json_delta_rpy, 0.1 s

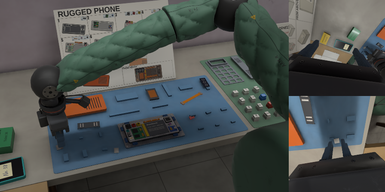R 707 159 799, 0 0 -100, -100 4 0, 27. L 784 425 996, 0 0 -100, 0 -100 0, 110. Camera 34 266 1506, 67 -38 -64, -47 -88 4

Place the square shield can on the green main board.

{"right": {"position": {"x": 0.1, "y": 0.7, "z": -2.5}}, "left": {"position": {"x": -0.2, "y": -0.2, "z": 0.2}}}
